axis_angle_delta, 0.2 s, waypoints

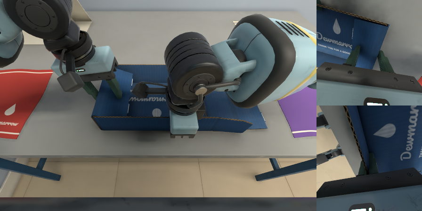R 392 -48 15, 1 0 -100, 100 0 1, 2. L 465 132 67, 1 -15 -99, 0 99 -15, 49. Base. Head 0 56. Camera 229 0 365, 56 0 -83, 0 -100 0

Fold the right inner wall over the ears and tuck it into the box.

right position: 0.0 0.0 -0.3; rotation: 0.47 0.73 0.49 0.4; gripper: 0.0
left position: 0.0 0.0 -0.2; rotation: 0.86 0.49 -0.12 0.2; gripper: 4.9
base: 0.0 0.0 0.0
